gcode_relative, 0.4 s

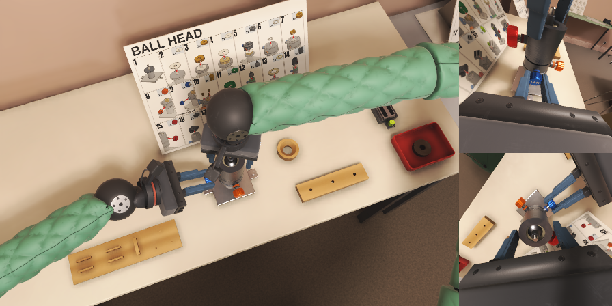R 588 18 156, -1 1 -100, 41 91 1, 70. L 584 76 81, 8 -93 -34, -100 -9 1, 22. Camera 295 99 950, 36 -10 -93, -26 -97 0

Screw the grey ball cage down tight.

T1 G91 G1 X0.8 Y0.5 Z-0.3 A-0.1 B-0.4 C47.1 S69.6
T2 G91 G1 X0.0 Y0.1 Z0.0 A0.0 B0.0 C0.0 S17.3
